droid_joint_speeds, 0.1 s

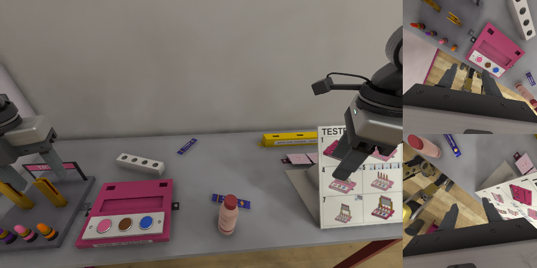R joints 89 77 -66 126 -76 108 -1, 320 -310 253, 0 0 -100, 79 -62 0, 56. L joints 113 67 -102 117 -78 95 -113, 374 282 226, -1 0 -100, 29 -96 0, 56. Torso joints 406. Base. Camera 126 -10 494, 79 -9 -60, -12 -99 0

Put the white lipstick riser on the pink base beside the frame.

[0.01, 0.00, 0.01, -0.01, 0.01, 0.01, 0.00, 0.49, -0.12, -0.59, -0.25, -0.57, -0.07, -0.36, 0.59, 0.49, -0.005, 0.000, 0.000, 0.00]
